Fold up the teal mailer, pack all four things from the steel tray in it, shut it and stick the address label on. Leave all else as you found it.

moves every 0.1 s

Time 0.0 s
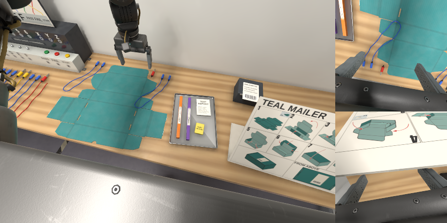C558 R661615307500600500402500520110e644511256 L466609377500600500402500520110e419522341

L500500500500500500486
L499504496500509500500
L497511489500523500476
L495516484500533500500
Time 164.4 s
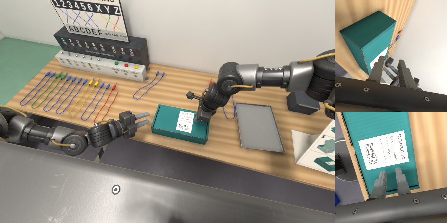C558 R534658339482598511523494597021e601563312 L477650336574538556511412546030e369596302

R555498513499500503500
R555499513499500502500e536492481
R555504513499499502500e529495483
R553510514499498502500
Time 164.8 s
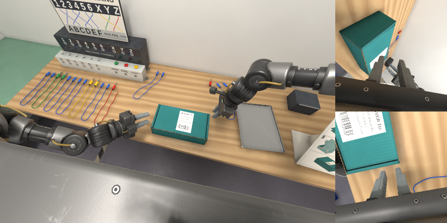C558 R560659345478597509523496597021e616560304 L477650336574538556511412546030e369596301

R551518515498497502500
R549523517498496502500
R547527518499496501500
R543526516499496501500
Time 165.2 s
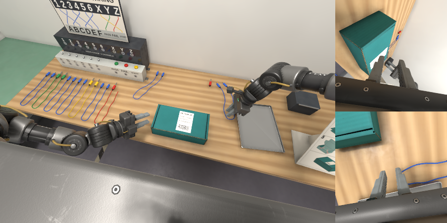C558 R581668351475597505518499598021e619565301 L477650335574538556511412546030e369597301

R527516509
R511506503500499500500
hold
hold
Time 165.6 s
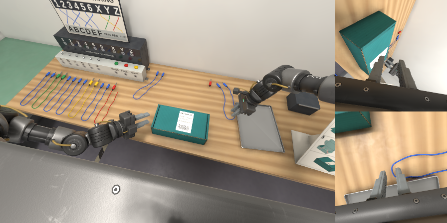C558 R588672354474596504515500599021e618568301 L477650335574538556511412546030e369596301

hold
hold
R499512501500500499500
R498524500500501498500
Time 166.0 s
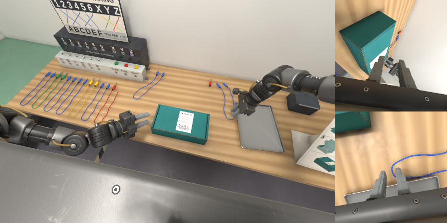C558 R588673354475597504515500599021e617569302 L477650336574538556511412546030e369597301

R497531499499501497500
R498529499
R498523500500501499500
R500515500
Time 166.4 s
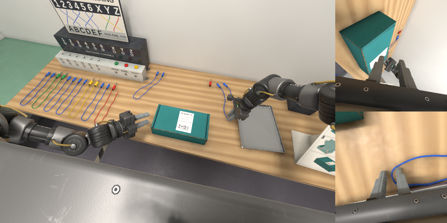C558 R587685354477597503517501599021e611577303 L477650335574538556511412546030e369596301

R500507500
hold
hold
R500500500500500499479
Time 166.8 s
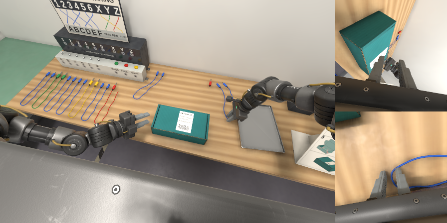C558 R586687354477597504517500599021e610578303 L477650336574538556511412546030e369597301

hold
R500500500500500500500
hold
hold
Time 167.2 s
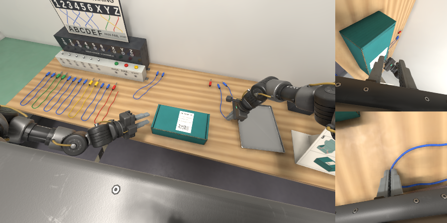C558 R587687354478597504517500599003e610578303 L477650336574538556511412546030e369597301

hold
hold
hold
R497487500500501500500
R491476500500502500500
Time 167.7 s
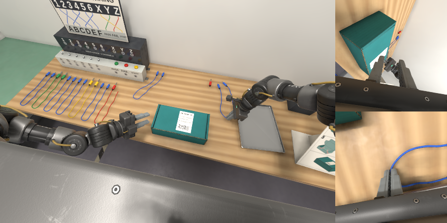C558 R586684354478597504518500598003e611577303 L477650335574538556511412546030e369597301

R480473501500505500500
R469480502500508500500
R461488505500510500500
R457494508500511500500
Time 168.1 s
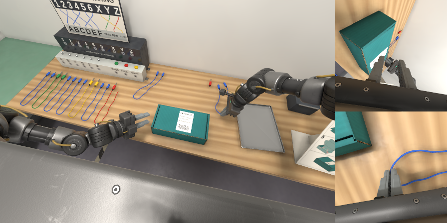C558 R575677355479597507528499596003e611572305 L477650336574538556511412546030e369597302

R457500510500512500500
R460503513500512500500
R464507513500510501500
R469511513500508500500
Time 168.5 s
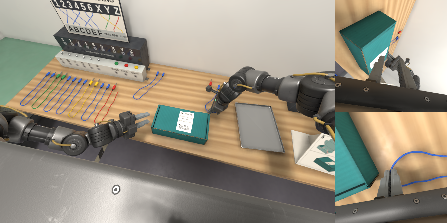C558 R558678360480597510543500590003e600576309 L477650336574538556511412546030e369597301

R479518509500506500500
R489522505500503500512
R497516501
hold
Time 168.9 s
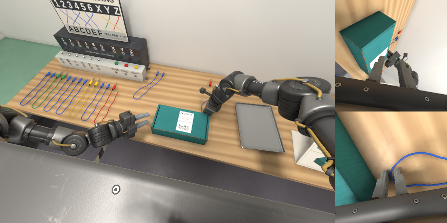C558 R552685362480598510548501588015e591582311 L477650335574538556511412546030e369597301

R501500500501500500500
R501497500
R502480499
R505463498500500500515
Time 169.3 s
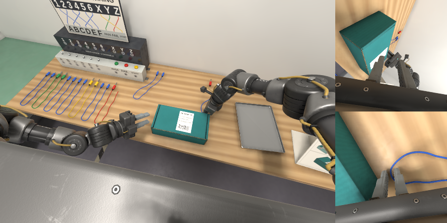C558 R553680362480597511548500588015e593580311 L477650335574538556511412546030e369597301

R518458493
R530464487500500500530
R539467484
R541470483499500500517
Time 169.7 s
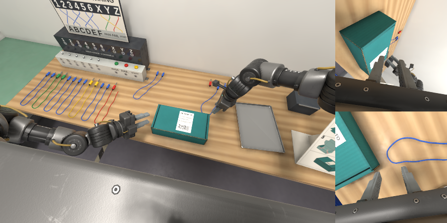C558 R565665357481597511548499588052e609569307 L477650336574538556511412546030e369597301

R542470482
R538473483
R524482489
R510493496
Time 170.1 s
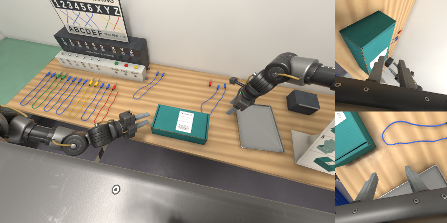C558 R578656352480597511548500588060e622561299 L477650336574538556511412546030e369597302

hold
R500500501500500500500
R499500500
hold
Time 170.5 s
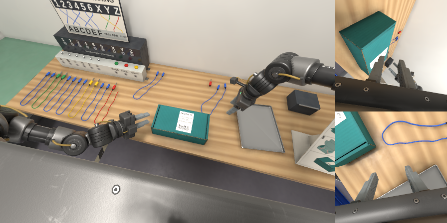C558 R578656352480597511548500588060e623560299 L477650335574538556511412546030e369596301

hold
hold
hold
hold
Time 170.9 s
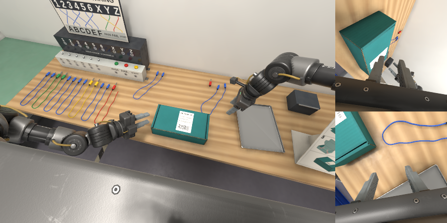C558 R578656352480597511548500588060e623561299 L477650335574538556511412546030e369597301

hold
hold
hold
hold
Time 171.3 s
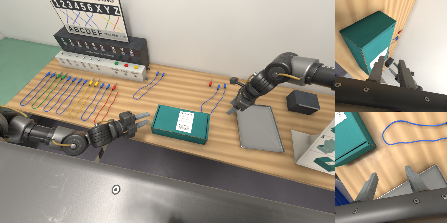C558 R578656352480597511548500588060e623561299 L477650336574538556511412546030e369597301

hold
hold
